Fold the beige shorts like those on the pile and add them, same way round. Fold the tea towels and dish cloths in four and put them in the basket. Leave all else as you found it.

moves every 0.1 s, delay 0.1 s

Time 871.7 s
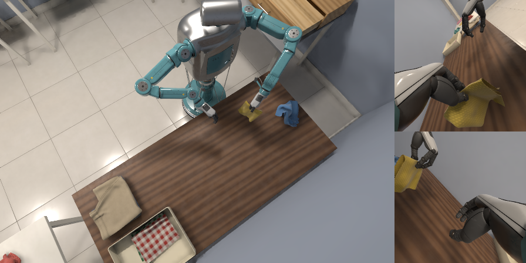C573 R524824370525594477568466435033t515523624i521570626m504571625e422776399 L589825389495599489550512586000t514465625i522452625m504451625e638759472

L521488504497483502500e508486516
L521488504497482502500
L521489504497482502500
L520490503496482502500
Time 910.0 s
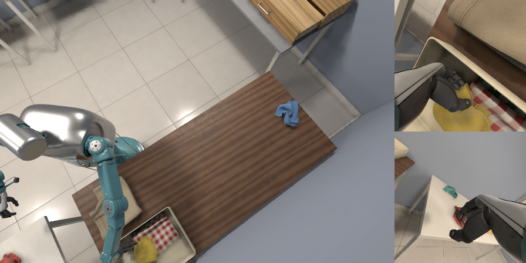C573 R240824232504594466509466406033t515523624i521570626m504571625e182776320 L402862179567571520560432541036t515479624i521428625m504427626e399779239

hold
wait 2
L499500499t500503500i500497500m500498500
L498500499t500508500i500492500m500492500
L498500499t500509500i500492500m500492500
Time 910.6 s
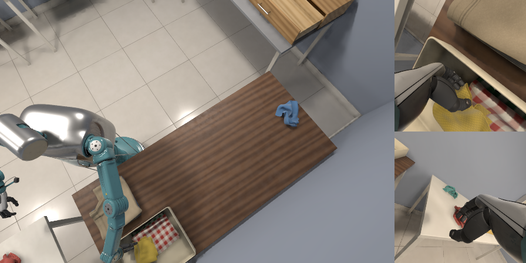C573 R240824232504594466509466406033t515523624i521570626m504571625e182776320 L402862179567571520560432541037t515479624i521427625m504427626e399779239

L498499498i500494500
L497499498t500503500
L497499498500499500500
L498500499
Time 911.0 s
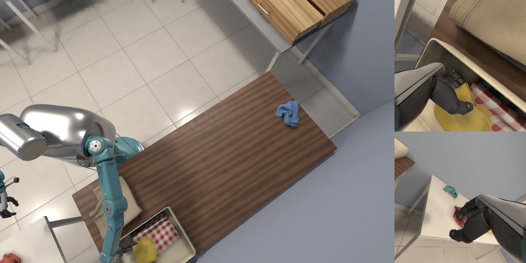C573 R240824232504594466509466406033t515523624i521570626m504571625e182776320 L401862179567571520561432541053t515487624i521419625m504419626e398779238

L498500499
hold
hold
hold
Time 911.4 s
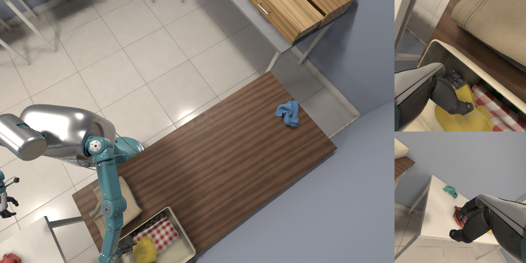C573 R240824232504594466509466406033t515523624i521570626m504571625e182776320 L400862178567571521560432541054t515488624i521419625m504419626e397779238

L502500501
L503500502
L505500503499500501500
L506500504
L507500504
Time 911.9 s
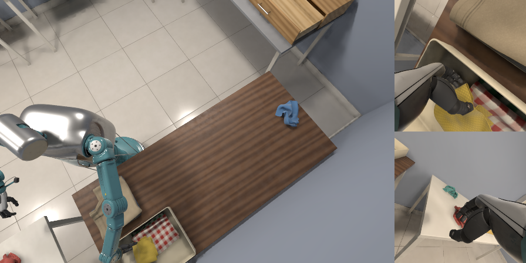C573 R240824232504594466509466406033t515523624i521570626m504571625e182776320 L401862179567572520561432541054t515488624i521419625m504419626e399779239

L506500504e506495501
L505500503e503495500
L504500502
hold
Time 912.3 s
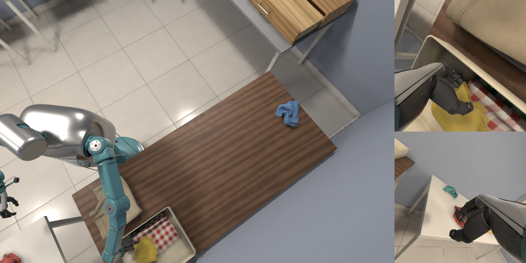C573 R240824232504594466509466406033t515523624i521570626m504571625e182776320 L404862181566572520561432542054t515488624i521419625m504419626e402777239

hold
hold
L500498499498500503500
L500496498496500507500
